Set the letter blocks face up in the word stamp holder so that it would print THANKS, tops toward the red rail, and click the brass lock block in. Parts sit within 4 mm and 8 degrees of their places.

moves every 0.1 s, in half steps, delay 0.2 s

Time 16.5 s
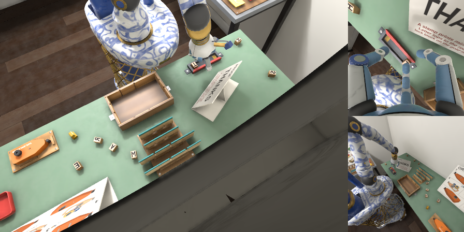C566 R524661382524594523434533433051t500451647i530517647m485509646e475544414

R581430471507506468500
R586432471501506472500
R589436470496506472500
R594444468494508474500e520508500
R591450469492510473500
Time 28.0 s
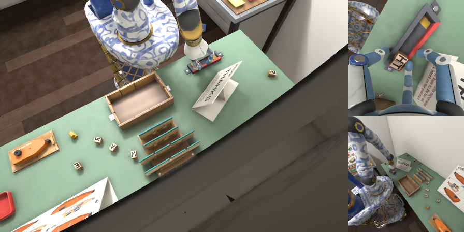C566 R518677388521598506561492421047t500452646i530517647m495511647e477545412

R500498500m485493498
R498492499m486498500
R497484497501500498500m492505502
R493472486502502494500m502511503
R486466472506506490500m508506502
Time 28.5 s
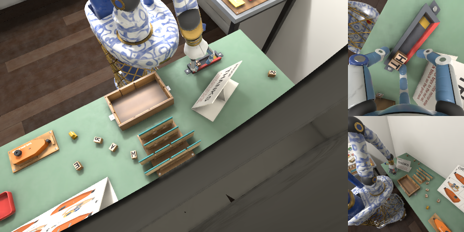C566 R518677388521598506561492421054t500452646i530517647m478502645e477544413

R472464454510512482500m509501500
R459462437512518477500
R444462422512524472500
R431462411510528472500
R424460407507530473500
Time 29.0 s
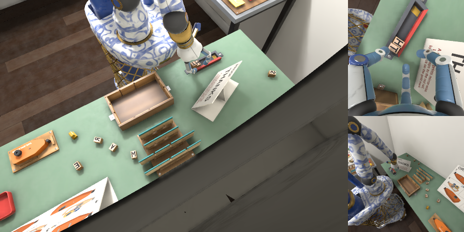C566 R513668379534594510553490416052t500452646i530517647m483510647e467542412

R420460410503530477500m501499500
R415460413500528480500
R414460414498528484500
R412458415496528488500
R411460417498528490500
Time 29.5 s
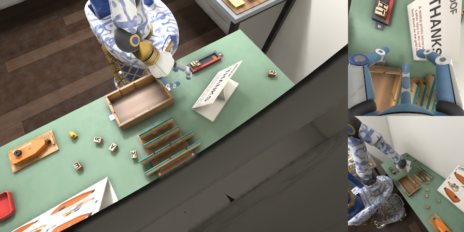C566 R497658358555583504529486405051t500452646i530517647m485509647e459542405

R408462418497528492500e496510468
R408466418499526493500
R407470418500526496500
R407476418500528496500
R404486419500530494500
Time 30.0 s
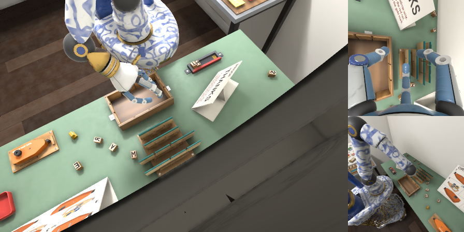C566 R471646333563577486501482402050t500452646i530517647m485508647e457544397

R406500419503530493500
R408524420503530493500
R416548426503530493500
R427578437501530492500e473566415
R442598447500526494500
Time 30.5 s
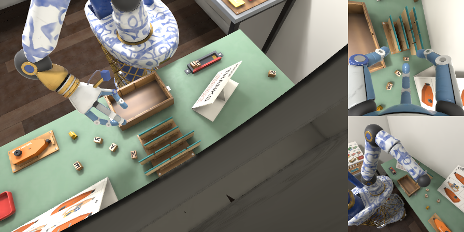C566 R446644312562574473475485404050t500452646i530517647m485508647e452553380

R463596465501518498500
R478582480500510500500
R491558490
R498540495499502502500
R501522498
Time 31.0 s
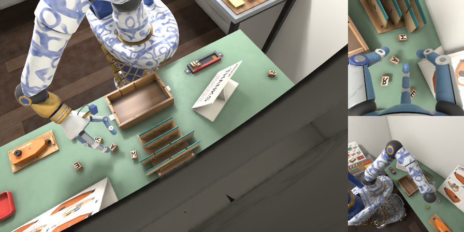C566 R433666299559572463458489410050t500452646i530517647m485508647e445569361

R500510500
R500504500
hold
hold
hold
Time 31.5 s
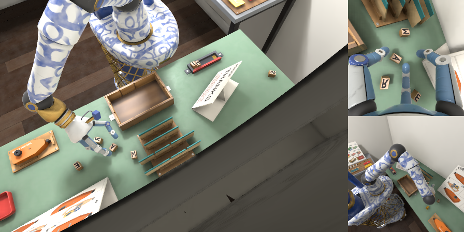C566 R432671298559572462457488410050t500452646i530517647m485508647e444573359

R501508498
R503514497500498500500
R502522496
R501524498500498500500
R500524500500498500500
R500520500
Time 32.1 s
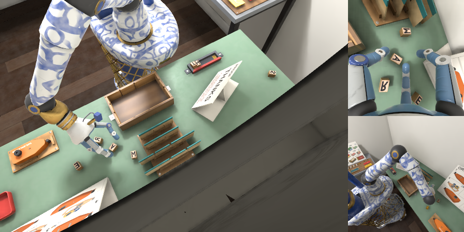C566 R433674298559572463458488410050t500452646i530517647m485508647e444574357

R500512500
R500506500
hold
hold
hold
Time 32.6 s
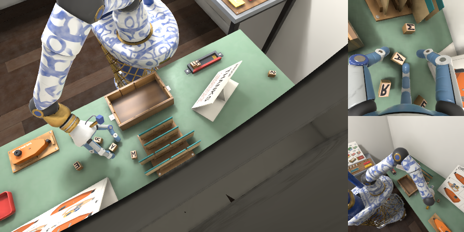C566 R433679298559572464459488410050t500452646i530517647m485508647e443577356

Rt500518501m508496500
Rt500518501
Rt500513500
Rm503498499
Rt500505498m503496498
Rt500507497m504494497
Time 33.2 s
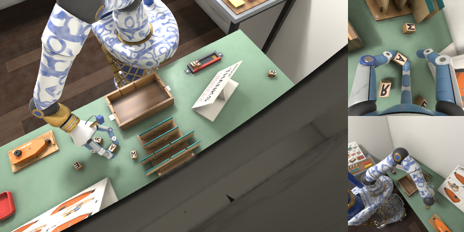C566 R433679298559572464459488410036t500468648i530517647m491506648e443577356

Rt500508497m505492497
Rt500508497m506490495
Rm506488495
Rt500508498m506487494
hold
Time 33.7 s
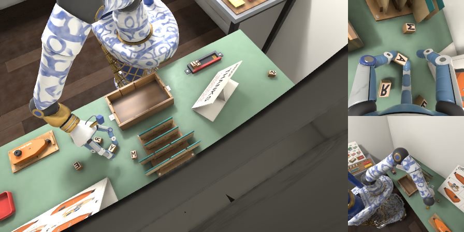C566 R433679298559572464459488410034t500469646i530517647m493506647e443577356

hold
R502492501
R504482502
R513468501
R522454500e525470519
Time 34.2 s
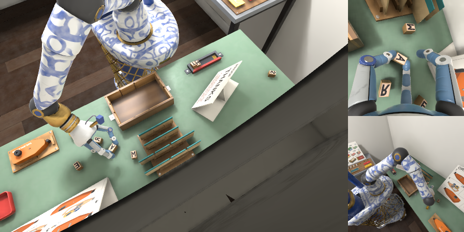C566 R433678298559572464459488410033t500468647i530517647m494505647e443577356

R536436502496496505500
R552424506494492510500
R567414515491488511500
R578412522490486513500
R587418530490484513500
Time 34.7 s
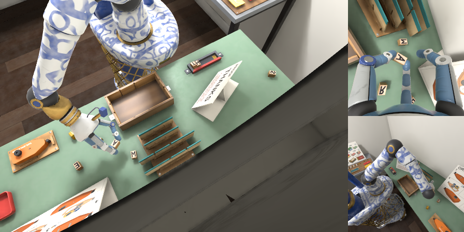C566 R440665299557573463462484409033t500468647i530517647m494505647e450566364

R591428540492482514500
R593444552493478512500
R593458563492476510500
R591476573493476506500
R587492582496476505500
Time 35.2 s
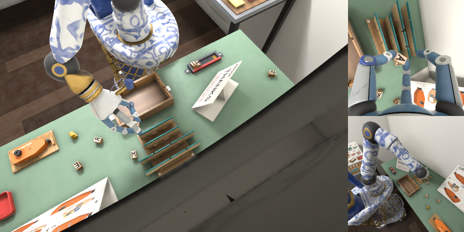C566 R462645308554576464478472407033t500468647i530517647m494505647e459549388

R585506587497474503500
R580514590497474501500
R574520592501472498500
R572526593503472497500
R569532594506472496500
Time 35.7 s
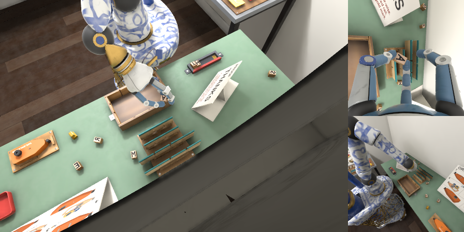C566 R483644328557577471498466406033t500468647i530517647m494505647e456541407

R567534595508472497500
R563536593510472496500
R561538593513470495500
R561538593515468495500
R561538593517468496500e548512474
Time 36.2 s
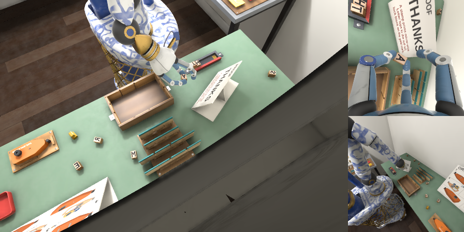C566 R503652355564576491522470407033t500468647i530517647m494505647e456540411

R558538594520468498500
R557538593522468498500
R547532578518474499500
R535528560513482501500
R523524538508490501500
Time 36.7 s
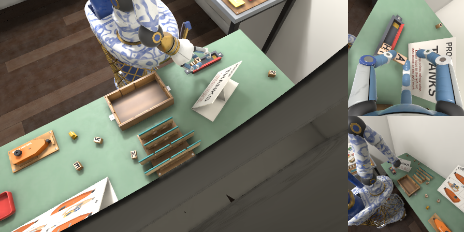C566 R516661379565574517545482412033t500468647i530517647m494505647e468544405

R516520520
R508514508
R503510503
hold
hold
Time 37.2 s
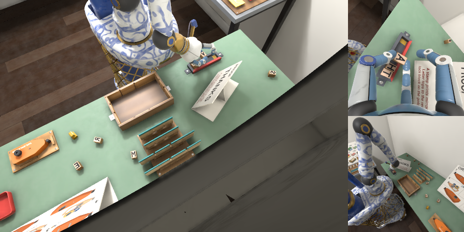C566 R524668391561573531554489417033t500468647i530517647m494505647e476547401

hold
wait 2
R496506500502500501500
R491514501503502503500
R494522500505502504500
R496524498505502504500
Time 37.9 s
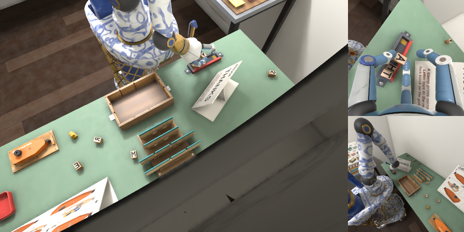C566 R524669391562573531554489417033t500468647i530517647m494505647e477548400

R499522497
R498520499
R496516498
R496510498
R496506498
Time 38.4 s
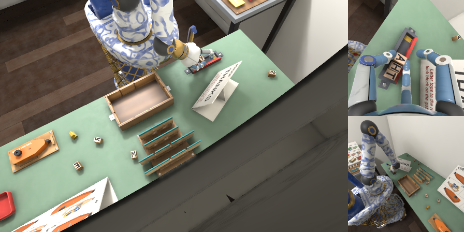C566 R522674391560573532554493416033t500468647i530517647m494505647e481551395

R496504500
hold
hold
hold
Rt500480500m492504500
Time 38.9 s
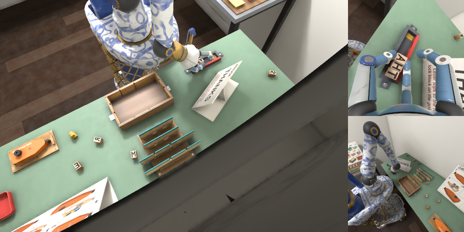C566 R522676390560573532553493416033t500469647i530517647m495505646e482553394

Rt500478500
Rt500478500m492504500
Rt500492499m492504499
Rt500502500m491505500
Rt500506500m488506502
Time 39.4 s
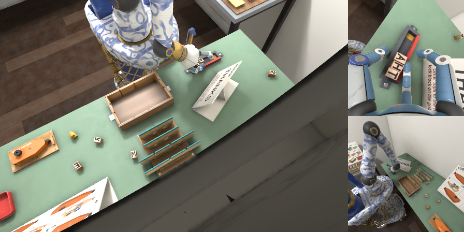C566 R522676390560573532553493416050t500448647i530517647m491508645e482553394

Rm488506505
Rm494501504
Rt500501500m499497503
Rm503494502
Rm504493501
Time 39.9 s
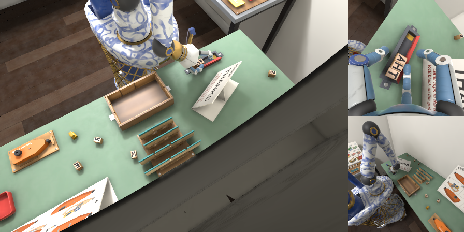C566 R521676390560573532554493416051t500451647i530517647m487511644e482552394

Rm502494502
Rm497498503
Rm493503503
Rm489506502
R502496501m492505500
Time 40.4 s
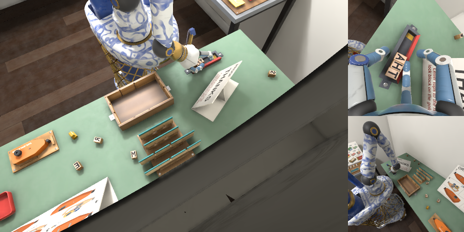C566 R521676390560573532553493416046t500451647i530517647m492506647e482552394

R501488498m492505499
R505474493m492505499
R511460489m497501500
R523444481500508500500m501498501
R534430471497516501500m503497501
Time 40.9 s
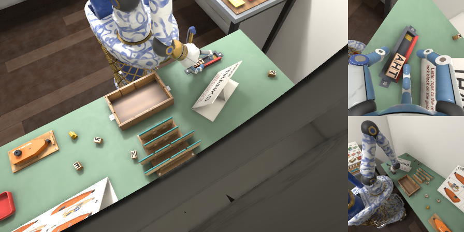C566 R522674390560573532553493416053t500451647i530517647m484512645e480551396

R547422461497524503500
R558418450497530503500m501498500
R566422445497536503500
R574428442497542503500
R579440440497544503500
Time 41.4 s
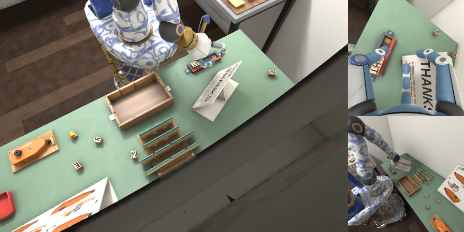C566 R532656381562575521540492409051t500451647i530517647m485509646e469543409

R583452437497546503500
R585468436498550504500
R589482437498552504500
R591496438497552503500e576522504
R591508438497550503500
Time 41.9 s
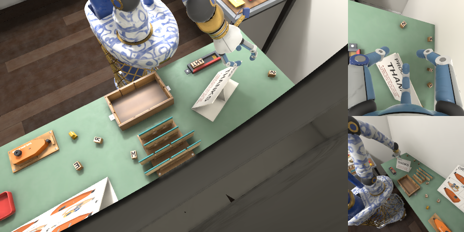C566 R552642365562579495502492400051t500452647i530517647m485509646e469542413

R591522438497550501500
R589536437499550502500
R587548441499548502500
R584558444499544502500
R580568444498542499500
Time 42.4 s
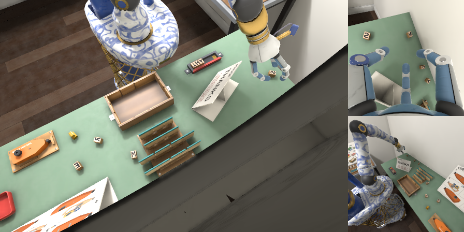C566 R575645347550581469459491409051t500452647i530517647m485509646e495553417

R577576445498540499500
R566576456499534502500
R550568464500526500500
R530554476500518500500
R515540485500510500500
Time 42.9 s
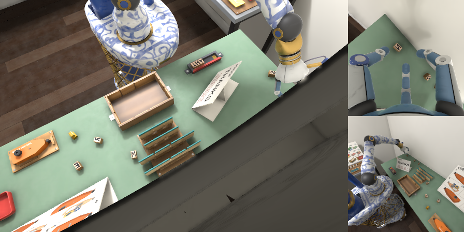C566 R596662333534582454429490430051t500452647i530517647m485509646e524583420

R506526492
R502516494
R501508498
hold
hold
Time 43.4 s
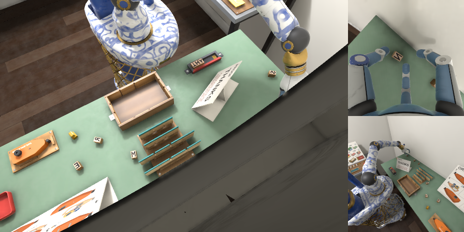C566 R601671330530582451423490436051t500452647i530517647m485509646e529596418

R498502499
R499508497
R500516496
R500524496
R500528496
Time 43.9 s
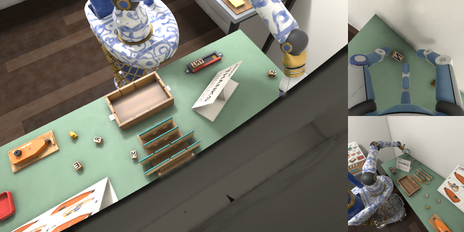C566 R600672329530582451423490436051t500452647i530517647m485509646e529596417

R499524497
R498520499
R498514499
R500508500
R500502500
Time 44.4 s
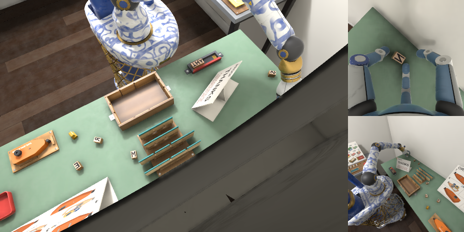C566 R600678329530582451423490436051t500452647i530517647m485509646e530599416

hold
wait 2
Rt500511500m508496501
Rt500518500
Rm507496500
hold
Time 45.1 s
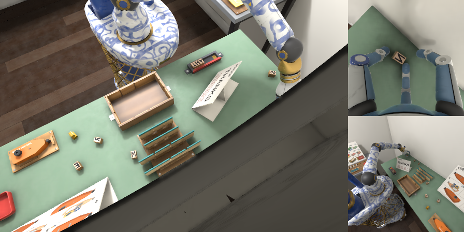C566 R600679329530582451423490436051t500452647i530517647m485509647e530600416

Rt500505499m503498498
Rt500506499m503496497
Rt500508498m504494496
Rt500509498m504492496
Rm504490496
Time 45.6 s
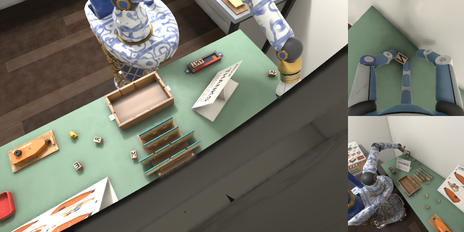C566 R600679329530582451423490436035t500468647i530517647m492506647e530600416

Rt500509497m504488496
hold
hold
R499492502
R497482503
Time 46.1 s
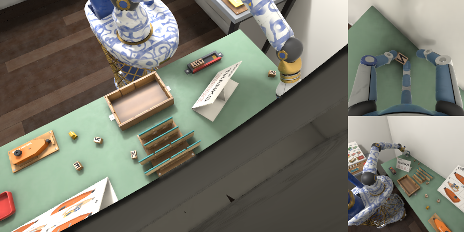C566 R600679329530582451423490436033t500470647i530517647m493506647e530600416

R491470511501498498500
R484460522502494494500
R472448536508484492500
R461442547511474489500e439382490
R450438557514466486500e412368467
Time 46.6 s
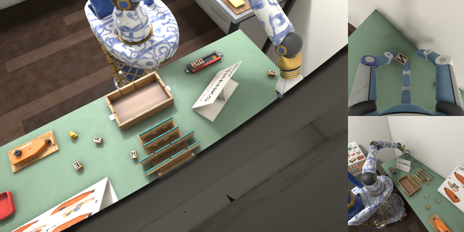C566 R599673331532582452425492435033t500470647i530517647m493506647e528593418

R443438565514460486500
R438438570512456488500
R436438571510452487500
R435442568507450488500
R433444567503450488500
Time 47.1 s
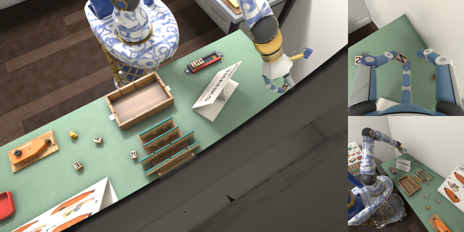C566 R586658347553580473448506415033t500470647i530517647m493506647e505561409

R428452568500448489500
R427460567498448490500
R421472565494448493500
R417486565491448496500
R415506562489450500500
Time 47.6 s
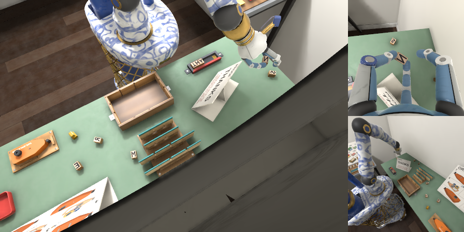C566 R571646363567575498486510402033t500470647i530517647m493506647e478547405

R414524560488454504500
R413542557487458505500
R415558553488460508500
R422570547489462511500
R428576543489466511500
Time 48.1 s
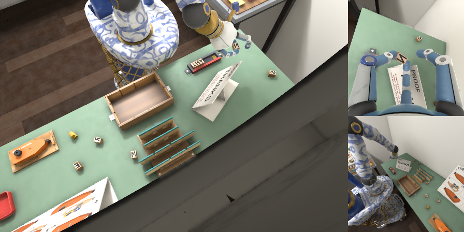C566 R547647382564575519531498405033t500470647i530517647m493506647e467542410

R440570535491472511500e524510484
R455558525494480510500
R472544514494488508500
R482530508498494506500
R491516505
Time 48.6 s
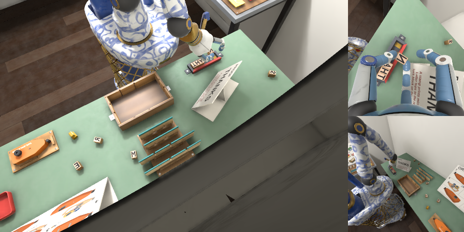C566 R529665392551581528556493417033t500470647i530517647m493506647e470544407

R497508501
R500504500
hold
hold
hold
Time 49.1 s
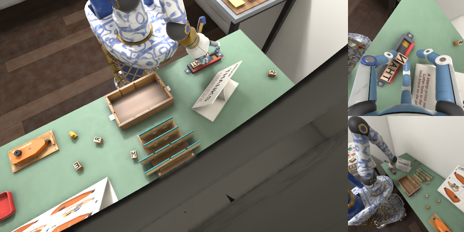C566 R527669393549583528558493419033t500470647i530517647m493506647e473545404

R499506497
R497514497
R497522497502500501500
R498524499
R500522500
R498518499
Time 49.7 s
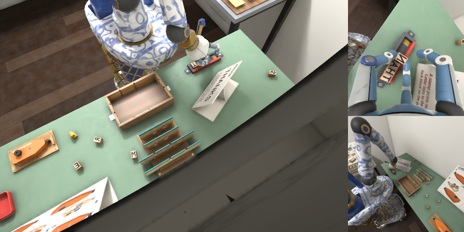C566 R526672393548583529558494419033t500470647i530517647m493506647e475547402

R498512499
R496510498
R496506498
hold
R498502499t500501500m500498500
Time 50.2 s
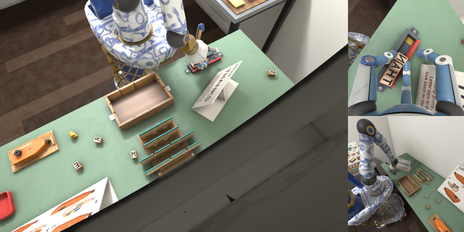C566 R526677392548583529558494419033t500470647i530517647m493506647e478549398

Rm500496499
Rt500501499m499494498
Rm499491498
Rt500502499m499489498
Rt500485500m489500500
